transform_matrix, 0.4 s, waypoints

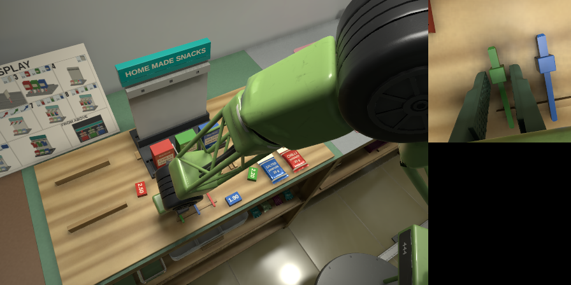R 836 58 17, 20 -17 -97, -64 -77 0, 25. Base. Camera 646 336 806, 17 -55 -82, -93 -35 5
matrix: 0.743 -0.639 0.200 0.836 -0.616 -0.769 -0.168 0.058 0.261 0.002 -0.965 0.017; gripper: 0.025
base: 0.000 0.000 0.000

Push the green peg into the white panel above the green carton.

matrix: 0.748 -0.632 0.202 0.836 -0.609 -0.775 -0.167 0.058 0.262 0.001 -0.965 0.017; gripper: 0.000
